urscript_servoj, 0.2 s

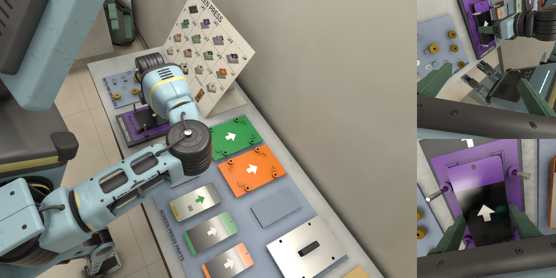R joints 124 7 -97 91 -85 83 91, 467 36 892, 0 0 -100, -13 -99 0, 72. L joints 127 58 -85 85 142 -95 -4, 485 263 1069, -30 -69 -66, -50 -48 72, 110. Torso joints 380. Base. Camera 219 -501 1631, 39 39 -83, 81 -58 10
servoj([2.1588, 0.1239, -1.6999, 1.5889, -1.4921, 1.4528, 1.5871]) # right
rq_move(88) # right
servoj([2.2166, 1.0144, -1.4847, 1.4889, 2.4765, -1.6546, -0.0672]) # left
rq_move(0) # left
set_torso([0.380])
set_base([0.000, 0.000, 0.0000])

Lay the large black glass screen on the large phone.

servoj([2.1548, 0.1241, -1.7031, 1.5895, -1.4973, 1.4486, 1.5882]) # right
rq_move(91) # right
set_base([0.000, 0.000, -0.0002])
